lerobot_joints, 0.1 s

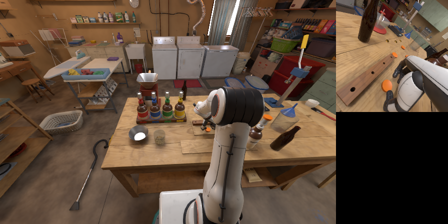R joints 10 26 110 -68 49 95, 608 -215 38, 0 0 -100, 24 -97 0, 30, tips 22 31 156, 23 102 158, 9 62 105, -14 57 94, -30 55 85. Torso joints 573. Base. Camera 26 151 748, 75 -4 -66, -5 -100 0
{"j1.pos": 10.4, "j2.pos": 25.5, "j3.pos": 110.3, "j4.pos": -68.3, "j5.pos": 48.7, "j6.pos": 95.4, "grip.pos": 22, "thumb_x.pos": 22.4, "thumb_y.pos": 30.6, "thumb_z.pos": 156.3, "index_x.pos": 23.2, "index_y.pos": 102.2, "index_z.pos": 157.7, "middle_x.pos": 8.9, "middle_y.pos": 61.7, "middle_z.pos": 105.4, "ring_x.pos": -14.0, "ring_y.pos": 57.0, "ring_z.pos": 94.4, "little_x.pos": -29.9, "little_y.pos": 55.4, "little_z.pos": 84.7, "t1.pos": 573.3, "forward.pos": 0.0, "left.pos": 0.0, "turn_left.pos": 0.0}

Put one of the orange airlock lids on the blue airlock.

{"j1.pos": 10.2, "j2.pos": 26.3, "j3.pos": 110.2, "j4.pos": -68.7, "j5.pos": 48.4, "j6.pos": 96.3, "grip.pos": 22, "thumb_x.pos": 22.3, "thumb_y.pos": 30.6, "thumb_z.pos": 156.3, "index_x.pos": 23.2, "index_y.pos": 102.3, "index_z.pos": 157.8, "middle_x.pos": 8.9, "middle_y.pos": 61.7, "middle_z.pos": 104.8, "ring_x.pos": -14.1, "ring_y.pos": 57.1, "ring_z.pos": 94.7, "little_x.pos": -29.5, "little_y.pos": 55.4, "little_z.pos": 84.7, "t1.pos": 573.2, "forward.pos": 0.0, "left.pos": 0.0, "turn_left.pos": 0.0}
